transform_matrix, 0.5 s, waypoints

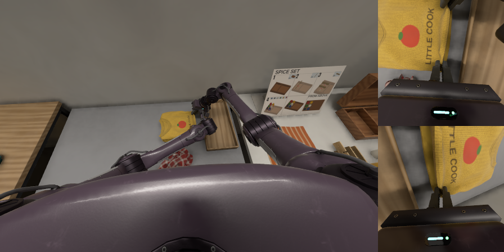R 591 -85 820, 9 45 -89, -2 89 45, 6. L 454 -87 821, 34 18 -92, 4 -98 -18, 5. Base. Head -6 62. Camera 121 -8 1534, 47 -5 -88, -10 -100 0
right matrix: -0.996 -0.024 0.089 0.591 0.019 0.891 0.454 -0.085 -0.090 0.454 -0.887 0.820; gripper: 0.006
left matrix: 0.940 0.038 0.338 0.454 -0.025 -0.984 0.179 -0.087 0.340 -0.177 -0.924 0.821; gripper: 0.005
base: 0.000 0.000 0.000
head: -0.098 1.080

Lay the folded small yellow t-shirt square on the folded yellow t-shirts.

right matrix: -0.996 -0.025 0.089 0.591 0.019 0.890 0.455 -0.083 -0.091 0.454 -0.886 0.821; gripper: 0.004
left matrix: 0.940 0.039 0.338 0.454 -0.024 -0.983 0.180 -0.085 0.339 -0.177 -0.924 0.822; gripper: 0.000
